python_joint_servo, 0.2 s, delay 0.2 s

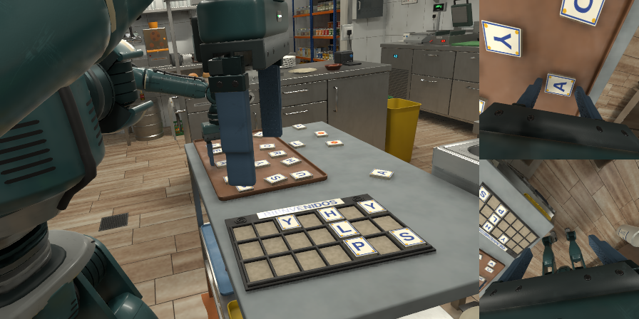R joints 99 21 -67 96 -78 115 -101, 412 -61 302, 0 0 -100, 0 -100 0, 110. L joints 91 130 -108 111 83 -75 -78, 127 588 24, -1 0 -100, -85 -52 1, 64. Torso joints 410. Base. Camera 488 -353 404, -29 89 -36, 96 28 -9
right.servo_j([1.723, 0.364, -1.161, 1.667, -1.366, 2.012, -1.762])
right.gripper.move(0.110)
left.servo_j([1.586, 2.276, -1.883, 1.929, 1.453, -1.308, -1.355])
left.gripper.move(0.064)
torso.move(0.410)
base.move(0.000, 0.000, 0.000)

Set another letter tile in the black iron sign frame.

left.servo_j([1.588, 2.273, -1.896, 1.925, 1.449, -1.296, -1.353])
